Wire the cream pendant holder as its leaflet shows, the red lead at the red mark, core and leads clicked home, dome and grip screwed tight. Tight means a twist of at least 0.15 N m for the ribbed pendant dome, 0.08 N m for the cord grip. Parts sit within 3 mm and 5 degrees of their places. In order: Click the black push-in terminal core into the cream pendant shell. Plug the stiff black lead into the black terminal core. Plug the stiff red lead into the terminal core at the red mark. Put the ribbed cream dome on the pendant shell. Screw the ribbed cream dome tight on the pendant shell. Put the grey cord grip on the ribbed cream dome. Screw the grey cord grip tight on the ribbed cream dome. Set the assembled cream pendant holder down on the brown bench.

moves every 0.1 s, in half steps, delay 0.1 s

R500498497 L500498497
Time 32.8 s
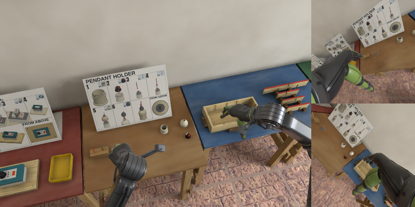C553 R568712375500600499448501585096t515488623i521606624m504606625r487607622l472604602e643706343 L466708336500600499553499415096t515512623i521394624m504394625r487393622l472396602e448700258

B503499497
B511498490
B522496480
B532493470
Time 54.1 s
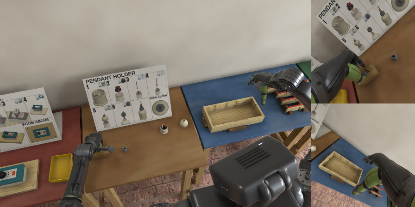C553 R602712417500600499478501598096t515488623i521606624m504606625r487607622l472604602e663706363 L421767382500600507505507400003t515467624i516441626m506456574r490460566l479461560e423711280

Lt500497501i501506500
Lt500497500i501505499
Lt500496500
Lt500498499
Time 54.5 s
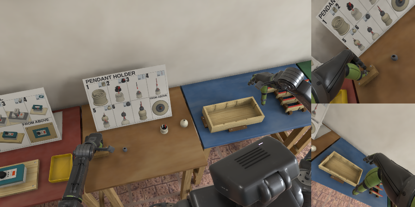C553 R602712417500600499478501598096t515488623i521606624m504606625r487607622l472604602e663706363 L421767382500600507505507400000t515463625i517447626m506456574r490460566l479461560e423711280

Lt501495499i501505499m500500498r500500499l500500499
Lm500500497r500500497l500500497
Lm500500497
L501496499m500500497r500500497
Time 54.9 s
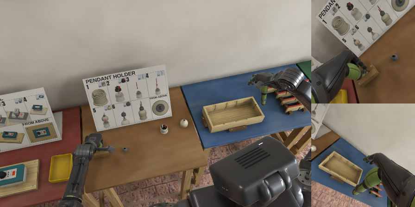C553 R602712417500600499478501598096t515488623i521606624m504606625r487607622l472604602e663706363 L421767382500600507505507400000t515462625i517448626m506456573r490460565l479461558e423711280

L501488499r500499498l500499498
L501474499m500500498
L501458499
L501446499
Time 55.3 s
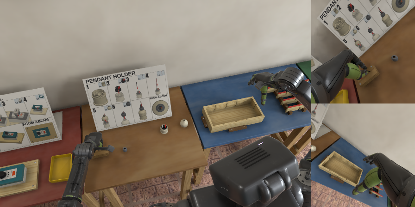C553 R602712417500600499478501598096t515488623i521606624m504606625r487607622l472604602e663706363 L421765382500600507505507400000t515462625i517449626m506456570r490459562l478460556e422710280

L503428500
L504410501
L531422510
L564450522501502501500e501506528
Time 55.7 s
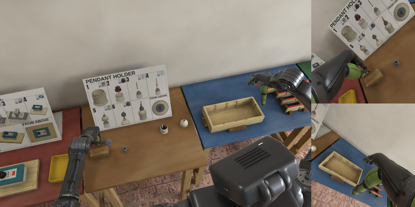C553 R602712417500600499478501598096t515488623i521606624m504606625r487607622l472604602e663706363 L421750383500600507505507400000t515462625i517449626m506456569r490459561l478460555e422707280

L587478533
L593492536503500500500
L596502533
L596506533
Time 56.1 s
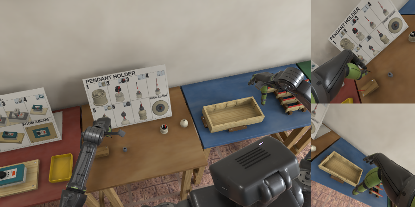C553 R602712417500600499478501598096t515488623i521606624m504606625r487607622l472604602e663706363 L437744389499600508505508400000t515462625i517449626m506456569r490459561l478460555e423711288

L593506533501500501500
L593506533
L594508534503500500500
L596506536
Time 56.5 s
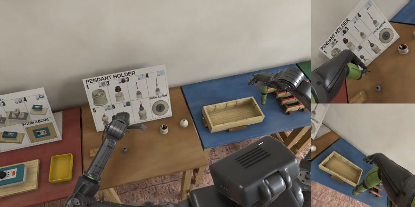C553 R602712417500600499478501598096t515488623i521606624m504606625r487607622l472604602e663706363 L457746397499600509505509401000t515462625i517449626m506456569r490459561l478460555e427719302

L593508533503500500500
L593506533e541522570
L593508533501502501500e546518571
L590510533503502503500e551518568
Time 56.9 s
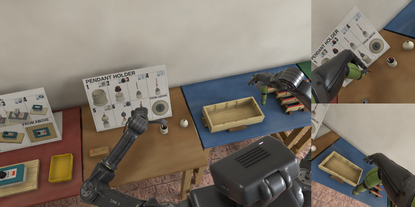C553 R602712417500600499478501598096t515488623i521606624m504606625r487607622l472604602e663706363 L478748405499599511505511401000t515462625i517449626m506456569r490459561l478460555e435725317

L580512529
L563512521503500500500
L541518512t502495498i500503499r500500499
L518522504
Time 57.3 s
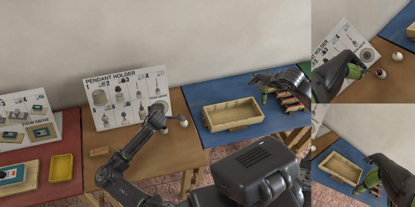C553 R603712417500600499478501598096t515488623i521606624m504606625r487607622l472604602e663706363 L495751412497599512504512401000t515462625i517449626m506456569r490459561l478460555e445729330

L503518500
hold
hold
hold
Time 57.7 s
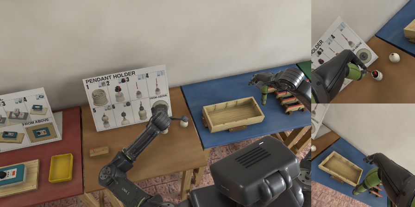C553 R603712417500600499478501598096t515488623i521606624m504606625r487607622l472604602e663706363 L497754413498599512504512401000t516462624i517449625m506456569r490459561l478460555e447731330

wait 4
L497498497
hold
hold
hold
L500500494
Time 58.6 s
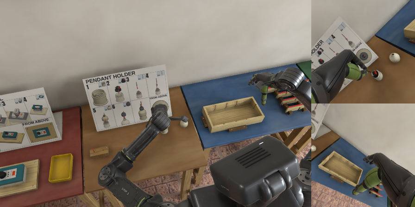C553 R603712417500600499478501598096t515488623i521606624m504606625r487607622l472604602e663706363 L497754413498599512504513401000t516462624i517449625m506456569r490459561l478460555e447731330

L500504492
L498508493
L496508499t500495499
L494508500
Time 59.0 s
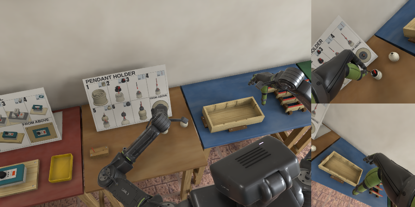C553 R603712417500600499478501598096t515488623i521606624m504606625r487607622l472604602e663706363 L497756412498599513504513401000t516462624i517449625m506456569r490459561l478460555e447732329

L497508500
L500506500
L501504501
L503504500
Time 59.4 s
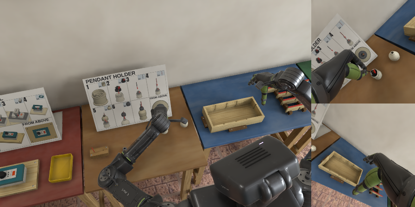C553 R603712417500600499478501598096t515488623i521606624m504606625r487607622l472604602e663706363 L497758413498599512504512401000t515462625i517449625m506456569r490459561l478460555e447733329

L501504499
L501504499
hold
hold
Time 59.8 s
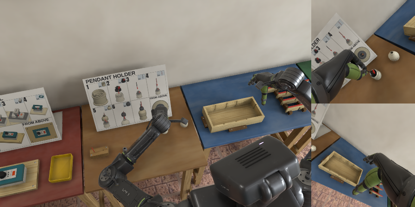C553 R603712417500600499478501598096t515488623i521606624m504606625r487607622l472604602e663706363 L497759413498599513504513401000t515462625i517449625m506456569r490459561l478460555e448733329

hold
Lt501497499i500502499
Lt500499500i500501500
Lt500502500i500498501
Lt500503500i499495501
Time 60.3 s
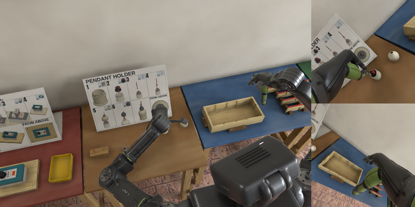C553 R603712417500600499478501598096t515488623i521606624m504606625r487607622l472604602e663706363 L497759413498599512504513401000t515463625i517450625m506456569r490459561l478460555e448733329

Lt500507499i499489500m500500501r500500501l500500501
Lt500507500i498489500m500500503r500500502l500500502
Lt500502500i499493500m500500504r500501503l501501503
Lm500500502r500501503
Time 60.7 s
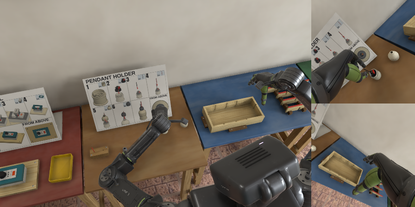C553 R603712417500600499478501598096t515488623i521606624m504606625r487607622l472604602e663706363 L497759413498599512504512401007t515470624i515439626m506456571r490459562l478460557e448733329

L497490497m500500502r500500502l500500502
L497472497i500501500r500500502l500500501
L499450499l500500501
L500428500
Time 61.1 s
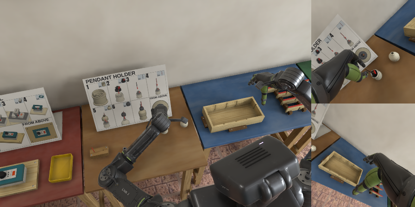C553 R603712417500600499478501598096t515488623i521606624m504606625r487607622l472604602e663706363 L497755413498599512504513401006t515468625i515438626m507456574r490460565l479461559e447732329

L490420496499500499500m500500501
L467426485
L438448475e461466474
L417476468497500500500
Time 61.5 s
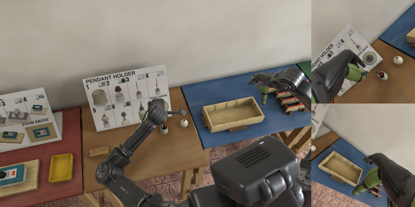C553 R603712417500600499478501598096t515488623i521606624m504606625r487607622l472604602e663706363 L494742412498599512504512401005t515468625i515439626m507456574r490460566l479461559e446726332

L407498464
L404510462499498499500
L404514462499498499500
L406516463
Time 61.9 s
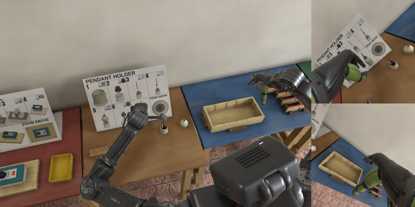C553 R602712417500600499478501598096t515488623i521606624m504606625r487607622l472604602e663706363 L473740404498599510505511401005t515468625i515439626m507456574r490460566l479461559e434722318

L407514464
L406514463497500500500
L407514461
L407516461
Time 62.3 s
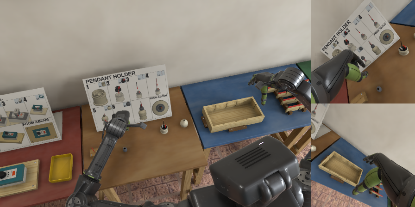C553 R602712417500600499478501598096t515488623i521606624m504606625r487607622l472604602e663706363 L453744396499600509505509401005t515468625i515439626m507456574r490460566l479461559e427719301

L406516463499500499500
L407514464
L408514463
L408516463497498500500
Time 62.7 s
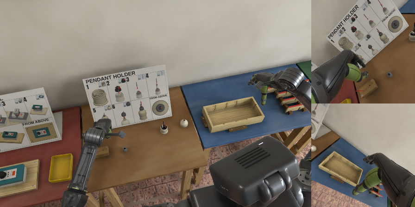C553 R602712416500600499478501598096t515488623i521606624m504606625r487607622l472604602e663706363 L432747388500600508505508400005t515468625i515439626m507456574r490460566l479461559e423712287

L411518463
L418520467
L436522472
L463526484
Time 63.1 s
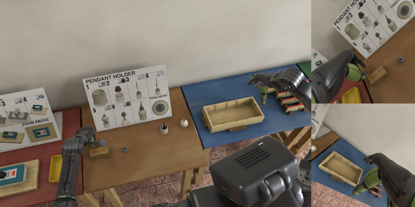C553 R602712416500600499478501598096t515488623i521606624m504606625r487607622l472604602e663706363 L414752381500600507505507400005t515468625i515439626m507456574r490460566l479461559e422707279

L483524492
L497514497
hold
hold
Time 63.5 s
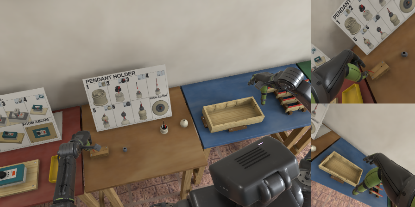C553 R602712417500600499478501598096t515488623i521606624m504606625r487607622l472604602e663706363 L410756379500600507505507400005t515468625i515439626m507456574r490460566l479461559e422707277

hold
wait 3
L504496498
hold
hold
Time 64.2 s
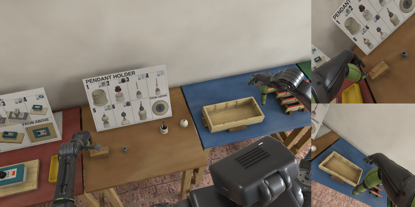C553 R602712417500600499478501598096t515488623i521606624m504606625r487607622l472604602e663706363 L410756379500600507505507400005t515468625i515439626m507456574r490460566l479461559e422707277

L504512498
L506524500499502501500
L504526498
L501518499
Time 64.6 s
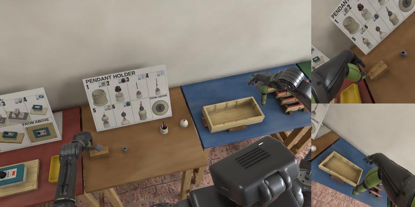C553 R602712416500600499478501598096t515488623i521606624m504606625r487607622l472604602e663706363 L411759379500600507505507400005t515468625i515439626m507456574r490460566l479461559e422708278

L501508499
hold
hold
hold
hold
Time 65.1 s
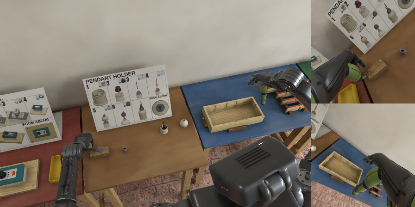C553 R602712416500600499478501598096t515488623i521606624m504606625r487607622l472604602e663706363 L411762379499600506505506400005t515468625i515439626m507456574r490460566l479461559e422709278

L500498500501500499500
L499498499
hold
L500498497501498501500
L501498499
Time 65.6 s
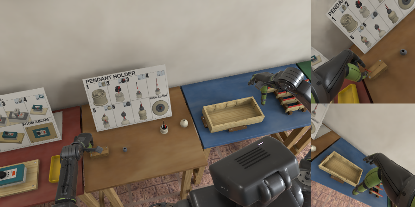C553 R602712417500600499478501598096t515488623i521606624m504606625r487607622l472604602e663706363 L410762379500600507505507400005t515468625i515439626m507456574r490460566l479461559e422709278

L501498499500500500500
hold
hold
Lt500494500i501507500
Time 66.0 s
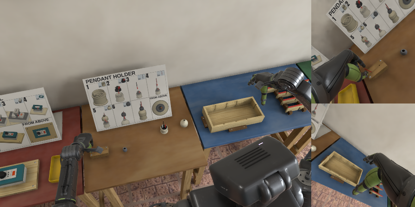C553 R602712417500600499478501598096t515488623i521606624m504606625r487607622l472604602e663706363 L410762379500600507505507400005t515468625i515439626m507456574r490460566l479461559e422709278

hold
Lt500494500i501507500
Lt500495500i501506499
Lt500495500
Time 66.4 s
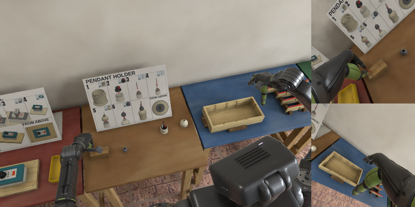C553 R602712417500600499478501598096t515488623i521606624m504606625r487607622l472604602e663706363 L410762379500600507505507400000t515463625i516445626m507456574r490460566l479461559e422709278

Lt500497499i500504499
Lt501496498i501506498m500500498r500500498l500500499
Lt501495498i501507498m500500497r500500497l500500497
Lt501494498i501507498m500500497
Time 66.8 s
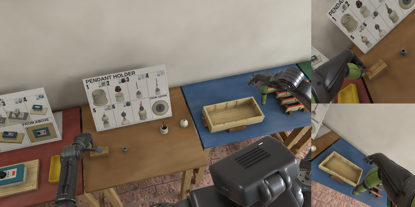C553 R602712417500600499478501598096t515488623i521606624m504606625r487607622l472604602e663706363 L410762379500600507505507400000t515461625i516447626m507456574r490460565l479461559e422709278

L501494499i501506498m500500497r500499498
L501482499
L501466499i501504499m500500498r499499498l501499499
L501450499
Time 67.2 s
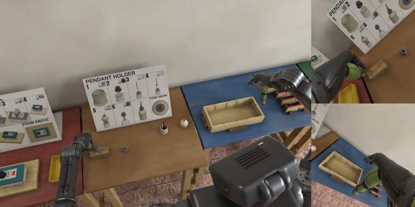C553 R602712417500600499478501598096t515488623i521606624m504606625r487607622l472604602e663706363 L410761379500600507505507400000t515462625i517450625m507456570r491459562l478461556e422708278

L504436498
L509416503r500500501
L520410511i500503499e498490517
L549430530r501500500
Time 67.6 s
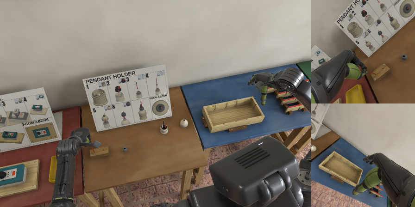C553 R602712416500600499478501598096t515488623i521606624m504606625r487607622l472604602e663706363 L411747380500600507505507400000t515460624i517450625m507456569r490459561l479460556e422706278

L578460546t501495499r500500499
L593484555
L596496555
L596500555
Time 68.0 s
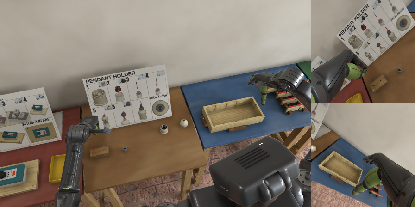C553 R602712417500600499478501598096t515488623i521606624m504606625r487607622l472604602e663706363 L425738389500600507505507400000t514460625i517449625m507456569r490459561l479460556e422710288

L593500553
L595502554499500499500
L595502554
L595502554t501495498i501503499
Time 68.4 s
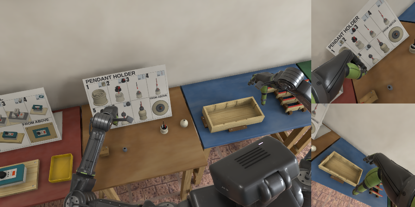C553 R602712417500600499478501598096t515488623i521606624m504606625r487607622l472604602e663706363 L445738401500600506506506400000t514460625i517449625m507456569r490459561l479460556e427717305

L592502554
L592502554t501496498
L593502553t501497499i500501500r500500501e550506575
L595502554m500500501l500500501e554500574
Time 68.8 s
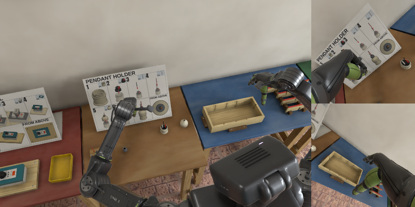C553 R602712417500600499478501598096t515488623i521606624m504606625r487607622l472604602e663706363 L465739414500600506506506400000t514461624i517450625m507456569r490459561l479460556e436721322

L593502553t501495498i500502499
L596504544t501496499l500501500
L598506527m500500499r500500499l500500499
L585512486500502500500i501503499
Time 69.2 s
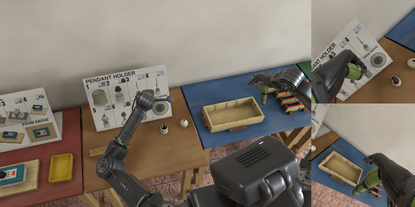C553 R603712417500600499478501598096t515488623i521606624m504606625r487607622l472604602e663706363 L486741425500600506506506400000t514460624i517449625m507456570r490459562l479460556e449721337

L562518446t501496499
L534522433
L511522439500500497500
L493524461
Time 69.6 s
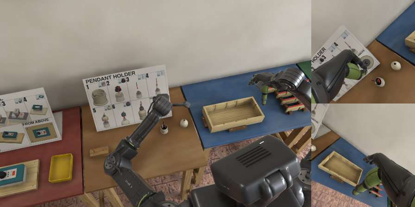C553 R603712417500600499478501598096t515488623i521606624m504606625r487607622l472604602e663706363 L500744420500600506505506400000t514460624i518449625m507456569r490459561l478460555e452725338

L485524483
L490516496
hold
Li500503499
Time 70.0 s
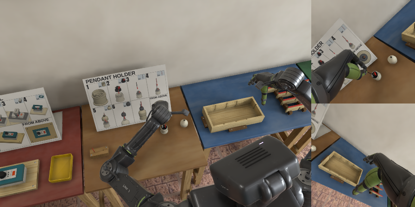C553 R603712417500600499478501598096t515488623i521606624m504606625r487607622l472604602e663706363 L499749413501600506505506400000t514460624i518449625m507456569r490459561l478460555e449728334

hold
hold
Lt501497499
hold
L496498499
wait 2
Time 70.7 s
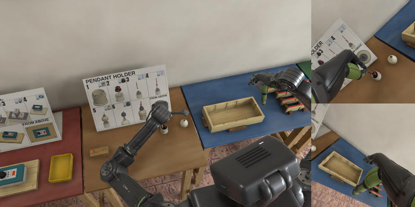C553 R603712417500600499478501598096t515488623i521606624m504606625r487607622l472604602e663706363 L499749413501600505505505400000t514460624i517449625m507456569r490459561l478460555e449728334

hold
L480500492t500498499i500501499
L457500487t500503499i499496500m500500502r500500502l501500501e470492474
L433498481t500508500i499490501m500500505l501501503
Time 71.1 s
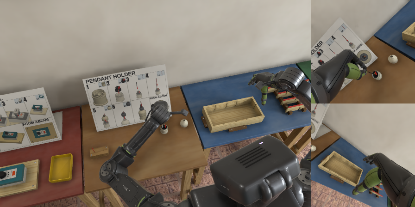C553 R603712417500600499478501598096t515488623i521606624m504606625r487607622l472604602e663706363 L497750413501600505505505400000t514460624i517448625m507456569r490459561l478460555e448728333

L417498477501500501500t500510501i499489501r500500502
L406500474t500507501r500500502l500501502
L400500472r500500502l500500502
L399500467i499500500
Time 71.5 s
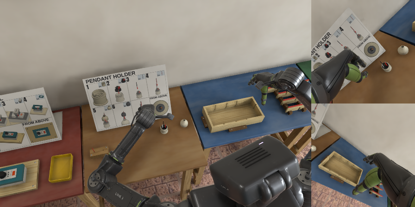C553 R602712417500600499478501598096t515488623i521606624m504606625r487607622l472604602e663706363 L480750408500600506505506400007t514469624i516438626m507456574r490459564l479461558e438726322

L400500463t500499500r500501501
L401500462r500501501
L404500459t501499500
L404498456
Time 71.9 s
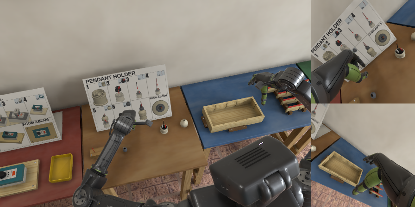C553 R602712417500600499478501598096t515488623i521606624m504606625r487607622l472604602e663706363 L459750401500600506505506400007t514469624i515437626m507456574r490460566l479461560e429722306

L405498454501498501500e474460429
L405500454
L407500453
L407500453
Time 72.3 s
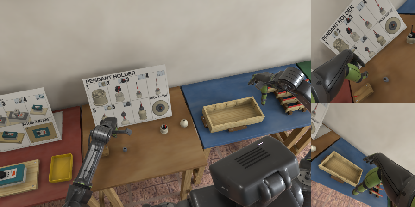C553 R602712417500600499478501598096t515488623i521606624m504606625r487607622l472604602e663706363 L440750393500600507505507400007t515469624i515437626m507456574r490460566l479461560e423714290

L407502453t500499500
L415504458
L427508464501500501500
L453518474
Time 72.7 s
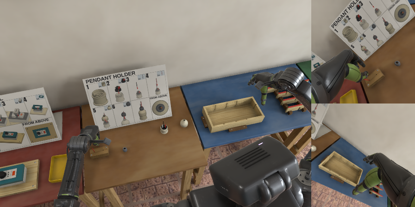C553 R602712416500600499478501598096t515488623i521606624m504606625r487607622l472604602e663706363 L418751382500600507505507400006t515468624i515437626m507456574r490460566l479461560e422707279

L476526485
L493518493
hold
hold
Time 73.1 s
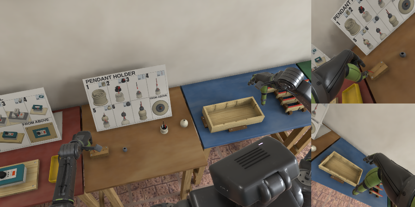C553 R602712417500600499478501598096t515488623i521606624m504606625r487607622l472604602e663706363 L411756378500600508505508400006t515468624i515438626m507456574r490460566l479461560e422705276

hold
hold
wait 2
L504498501
L506498500
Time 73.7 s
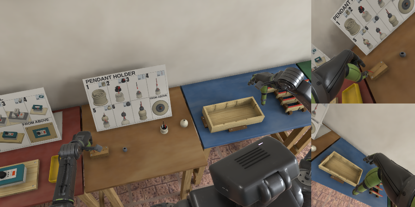C553 R602712417500600499478501598096t515488623i521606624m504606625r487607622l472604602e663706363 L411756378500600507505507400006t515468624i515438626m507456574r490460566l479461560e422705276

L504496498
hold
hold
L500512500499500501500
L499526499
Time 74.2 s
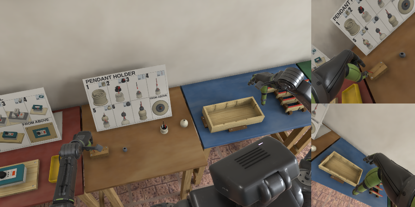C553 R602712417500600499478501598096t515488623i521606624m504606625r487607622l472604602e663706363 L412756378500600507505507400006t515468624i515438626m507456574r490460566l479461560e422705276

L501528499
L501518499500500500500
L501508499
hold
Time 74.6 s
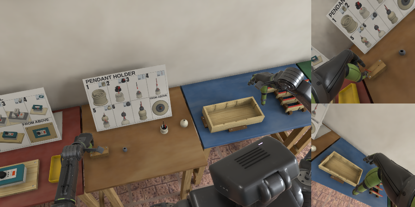C553 R602712417500600499478501598096t515488623i521606624m504606625r487607622l472604602e663706363 L411761379499600507505507400006t515468624i515438626m507456574r490460566l479461560e422707277

L501498499
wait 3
Lt500496500i501506500
L500498500
Lt500496500i501507499
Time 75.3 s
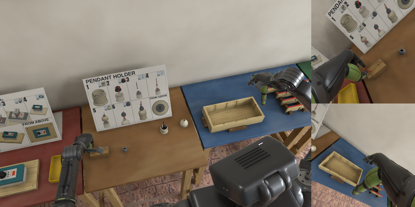C553 R602712417500600499478501598096t515488623i521606624m504606625r487607622l472604602e663706363 L411762379499600507505507400002t515466624i516440626m507456574r490460566l479461560e422707277

Lt500496500i501507499
Lt500496500
Lt499496500
Lt500499499i500502499
